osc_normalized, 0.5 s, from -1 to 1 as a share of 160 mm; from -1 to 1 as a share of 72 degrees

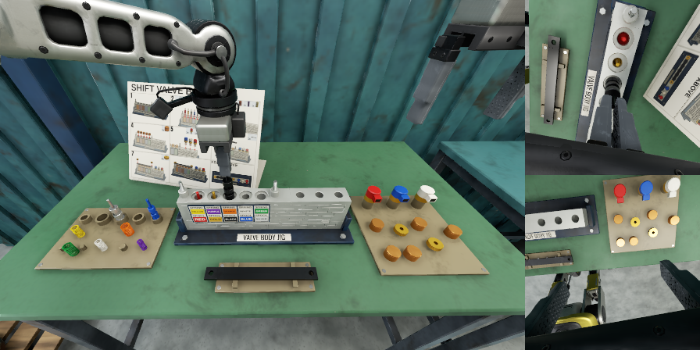R 350 -307 333, 0 0 -100, 0 -100 0, 110. L 456 19 188, 0 0 -100, 99 -12 0, 5. Base. Head -8 40. Camera 124 -11 441, 76 -10 -64, -13 -99 0

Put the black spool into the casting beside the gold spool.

[0.000, 0.000, 0.000, 0.000, 0.000, 0.000, -1.00, 0.000, 0.000, -0.275, 0.000, 0.000, 0.000, 1.00, 0.000, 0.000, 0.000, 0.000, 0.000]
